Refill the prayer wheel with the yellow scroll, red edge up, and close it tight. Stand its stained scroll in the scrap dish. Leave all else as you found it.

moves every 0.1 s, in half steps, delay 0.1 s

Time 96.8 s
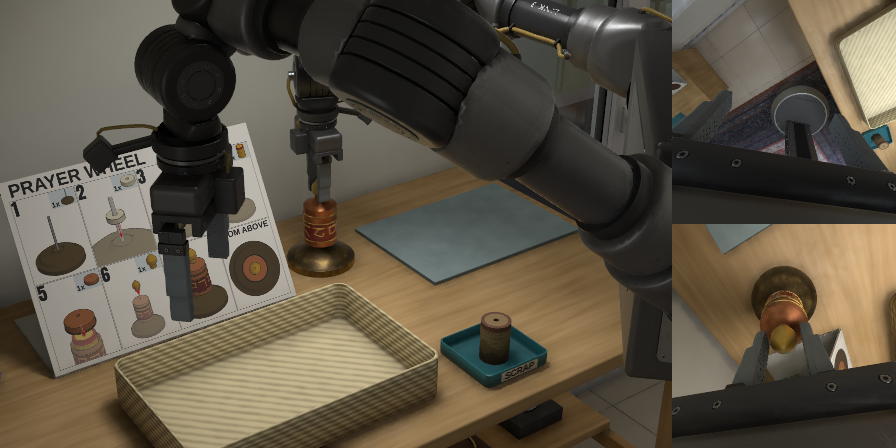C528 R487715679500600500546500411036e543624663 L462642482500600500519500598110e510573443

R500500500500386500500
R501500498500424500500
hold
R500502500500494500500
hold
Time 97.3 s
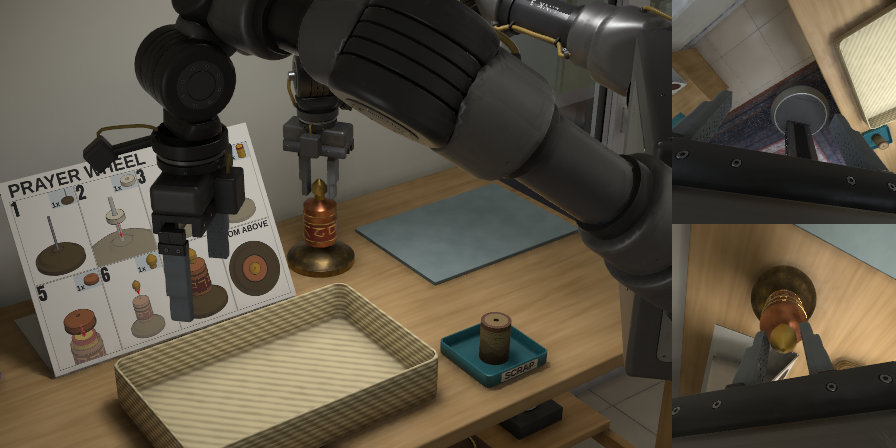C528 R487714679500600500594500466036e542622663 L462642482500600500519500598110e510572443

hold
R500502500500500500464
hold
hold
hold
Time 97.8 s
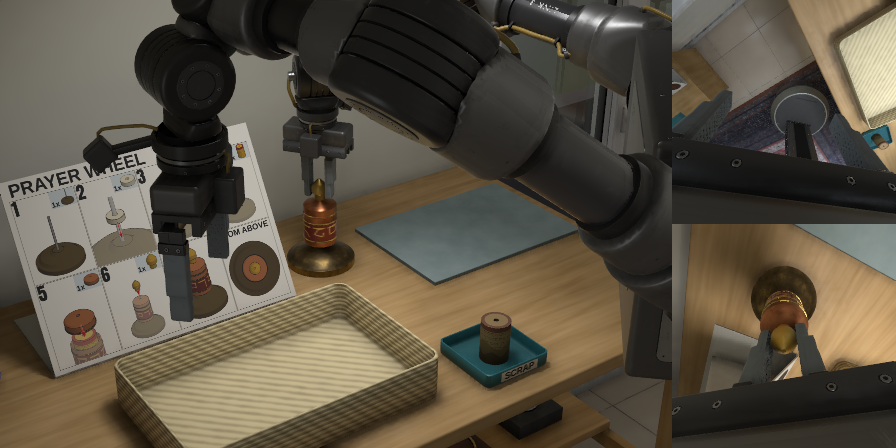C528 R487715679500600500594500466026e542622663 L462642482500600500519500598110e510572442

R500502500500526500500
R500502500500570500500
R500502500500604500500
R500502500500618500500
R500502500500620500500
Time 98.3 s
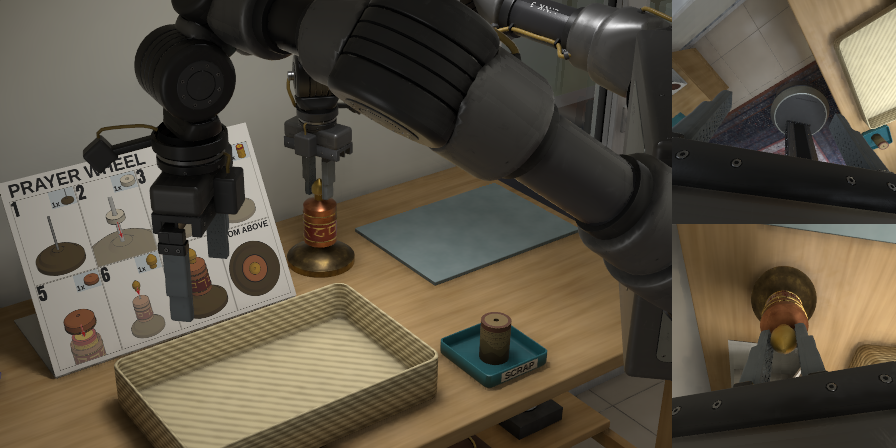C528 R487715679500600500574500433026e542624663 L462642482500600500519500598110e510572442

R500502500500622500500
R501502498500622500500
R501502498500622500500e503506503
R501502498500622500500e502498501
R501502498500622500500e501490498
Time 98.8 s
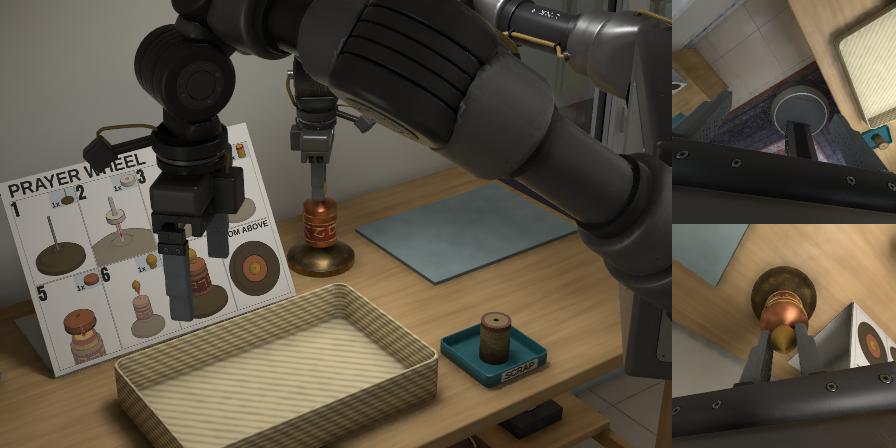C528 R487715679500600500482500402026e543629664 L462642482500600500519500598110e510573443

R501502498500622500500
R501502498500622500500e501494503
R501502498500622500500
R501502498501622498500e496494500
R501502498501622498500e496492499
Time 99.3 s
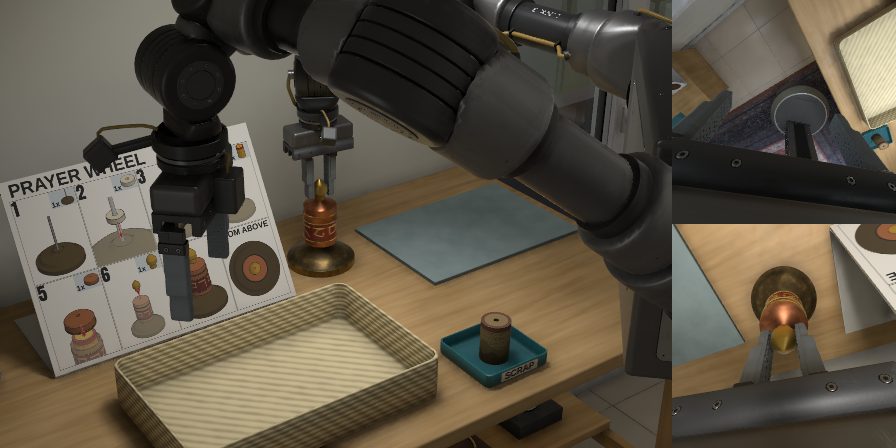C528 R487715679500600500406500465026e543629664 L462642482500600500519500598110e510572442

R501502498500620500500
R501502498500622500500e498496499
R499502497500622500500e498494499 Le500494500
R499502497500622500500
R499502497500622500500e501498496
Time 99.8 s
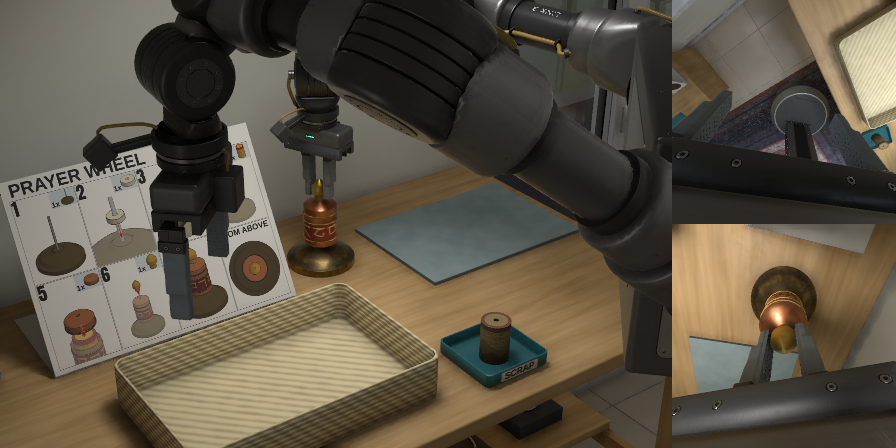C528 R487715679500600500422500562026e543628664 L462641482500600500519500598110e510572442

R499502497500622500500e501490503
R499502497500620500500
R499502497500622500500e499496502
R498502499500622500500e498492499
R498502499500622500500
